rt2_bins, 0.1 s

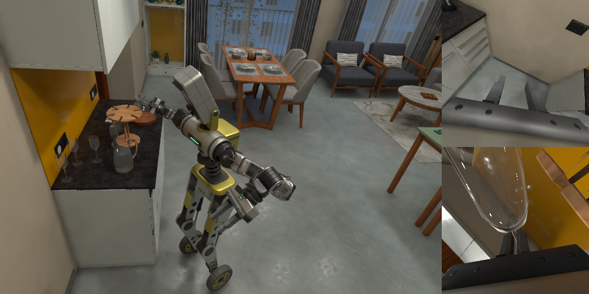R 67 -718 335, 63 -66 41, 65 15 -74, 7. L 395 551 527, 74 -20 -64, -26 -97 0, 42. Base. Camera 794 985 1211, -54 -62 -57, -79 61 9

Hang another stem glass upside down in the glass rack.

0 119 118 122 137 117 131 254 128 128 128 128 128 128 157 128 128 128
